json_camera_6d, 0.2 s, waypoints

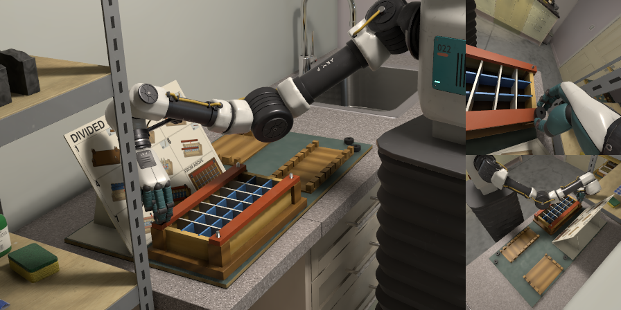R -151 121 1535, 6 92 39, 44 33 -84, 22, tips 16 26 124, 24 63 126, 6 63 126, -10 40 66, -21 39 59. Base. Camera 815, -6 -92 -39
{"arm": {"position": [-0.151, 0.121, 1.535], "rotation": [0.897, -0.219, 0.385, 0.439, 0.329, -0.836], "gripper": 0.022, "thumb": [0.016, 0.026, 0.124], "index": [0.024, 0.063, 0.126], "middle": [0.006, 0.063, 0.126], "ring": [-0.010, 0.040, 0.066], "little": [-0.021, 0.039, 0.059]}, "base": [0.000, 0.000, 0.000]}

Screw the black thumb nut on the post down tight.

{"arm": {"position": [-0.152, 0.121, 1.537], "rotation": [0.896, -0.223, 0.384, 0.440, 0.326, -0.837], "gripper": 0.019, "thumb": [0.015, 0.028, 0.124], "index": [0.023, 0.059, 0.125], "middle": [0.006, 0.062, 0.126], "ring": [-0.010, 0.040, 0.065], "little": [-0.021, 0.039, 0.059]}, "base": [0.000, 0.000, 0.000]}
